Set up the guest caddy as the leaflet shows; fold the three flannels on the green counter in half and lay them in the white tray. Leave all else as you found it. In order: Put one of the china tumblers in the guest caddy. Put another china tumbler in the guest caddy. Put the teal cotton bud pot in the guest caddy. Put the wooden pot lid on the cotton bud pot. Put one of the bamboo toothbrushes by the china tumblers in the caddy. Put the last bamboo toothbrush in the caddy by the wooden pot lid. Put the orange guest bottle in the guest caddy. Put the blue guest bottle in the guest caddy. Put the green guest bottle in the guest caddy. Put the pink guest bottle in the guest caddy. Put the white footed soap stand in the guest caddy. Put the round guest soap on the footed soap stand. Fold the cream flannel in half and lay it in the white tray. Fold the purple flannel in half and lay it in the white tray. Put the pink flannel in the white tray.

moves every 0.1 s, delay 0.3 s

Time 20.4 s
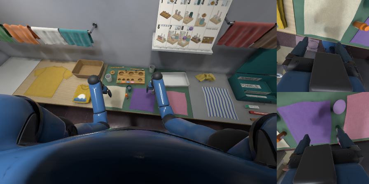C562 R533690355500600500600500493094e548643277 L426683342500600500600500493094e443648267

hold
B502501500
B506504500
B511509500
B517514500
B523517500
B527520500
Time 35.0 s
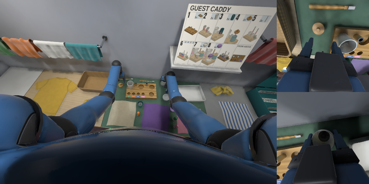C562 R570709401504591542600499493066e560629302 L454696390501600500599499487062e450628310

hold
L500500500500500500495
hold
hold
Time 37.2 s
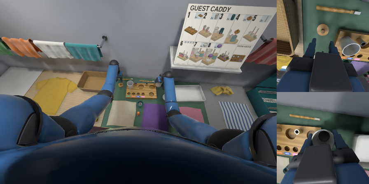C562 R550692386491590542597499524066e554641282 L450696391500600500600500492044e448627312

R459501492500484500500
R459503496500484500500
R461503500500486500500
R464502502500487500500
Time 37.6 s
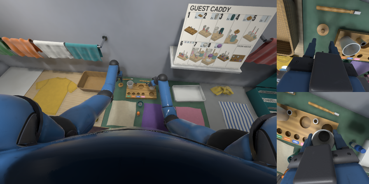C562 R529692377480590538587499549066e550644276 L450696391500600500600500492044e448627312

R470502504500488501500
R477502507500490501500
R484503512500492500500
R490504516500493500500
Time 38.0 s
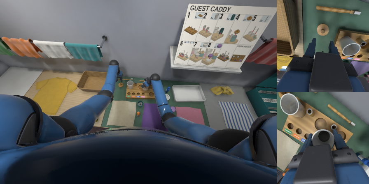C562 R512693377472591532574499567066e545641281 L450696391500600500600500492044e448627312

R494504516500495500500
R497504512500496500500
R498505507
R500505502
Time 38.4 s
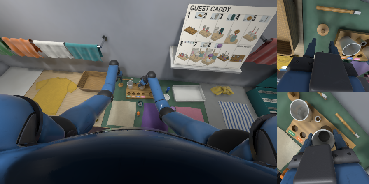C562 R506695383468591528565499576066e543636290 L450696391500600500600500492044e448627312

hold
hold
hold
hold
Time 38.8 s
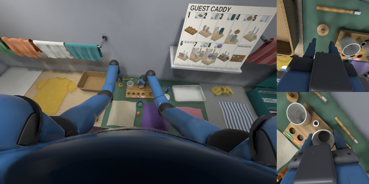C562 R505698386468591527563499578066e542635293 L450696391500600500600500492044e448627311

R499502500
R499505499
R499506499
R500506500
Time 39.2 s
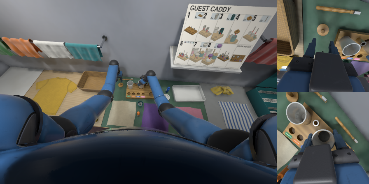C562 R505698386468591527563499577066e542635293 L450696391500600500600500492044e448627312

R500506500
R500506500
R500507499
R500507499
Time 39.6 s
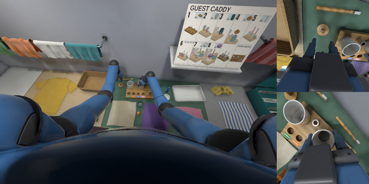C562 R505701386468591527563499577066e542634293 L450696391500600500600500492044e448627312

R500506500
R500504500
R500502499
R500502499
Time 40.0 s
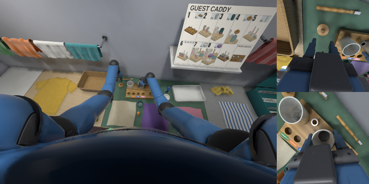C562 R505705386468591527563499577066e542634294 L450696391500600500600500492044e448627312

hold
hold
R500502499499500500516
hold
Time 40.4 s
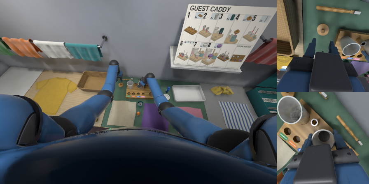C562 R505705386468590528563499577066e542634294 L450696391500600500600500492044e448627312

hold
hold
hold
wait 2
R501497499
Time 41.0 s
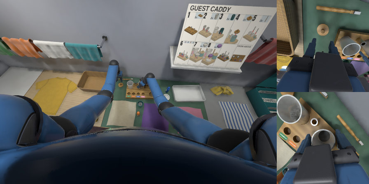C562 R505706386468591527563499577082e542634294 L450696391500600500600500492044e448627312

R502493498
R504489496
R506485495
R507482492
R506481490500501500500
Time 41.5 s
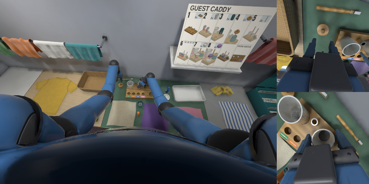C562 R505704385468591527563499577082e543635292 L450696391500600500600500492044e448627312

R504484485499502499500
R501489481498503499500
R498495475497505498500
R496499470497506497500
